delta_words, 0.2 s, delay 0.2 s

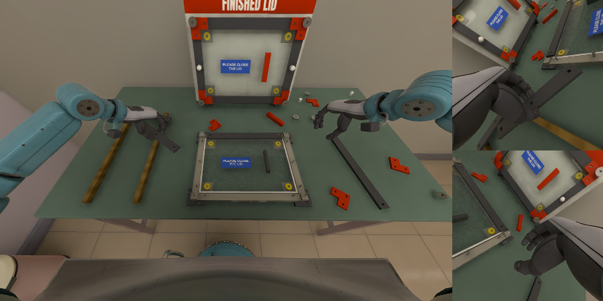R 319 363 333, 0 100 1, -31 -1 95, 34, tips 15 22 125, 24 71 125, 6 71 125. L -255 413 363, -1 100 1, -60 0 -80, 25, tips 15 -27 124, 24 -68 125, 6 -68 125. Base. Head 0 55. Camera 501, 0 82 57, 100 0 0

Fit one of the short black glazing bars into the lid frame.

R right 0t500500500i500500500m500500500 L right 49 near 24 cw 17 close 14t501488497i499506499m500505498 E501500
